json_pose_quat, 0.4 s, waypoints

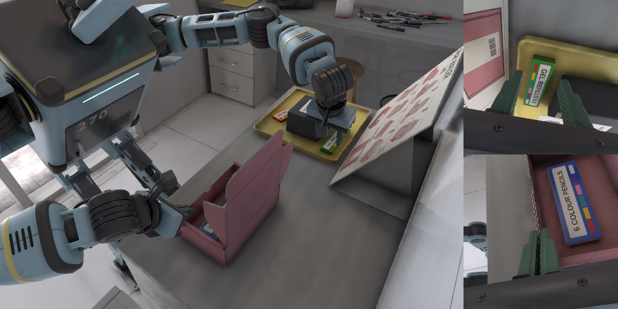R 495 -95 818, 0 71 -70, 100 0 -1, 2. L 656 314 832, 1 32 -95, -100 4 0, 46. Base. Camera 851 -364 1372, -47 58 -67, 80 60 -4
{"right": {"position": [0.495, -0.095, 0.818], "rotation": [0.276, -0.655, -0.649, -0.270], "gripper": 0.002}, "left": {"position": [0.656, 0.314, 0.832], "rotation": [0.115, -0.685, 0.710, 0.113], "gripper": 0.046}, "base": [0.000, 0.000, 0.000]}

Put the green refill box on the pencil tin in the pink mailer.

{"right": {"gripper": 0.000}, "left": {"position": [0.654, 0.329, 0.808], "rotation": [0.092, -0.688, 0.714, 0.090]}}
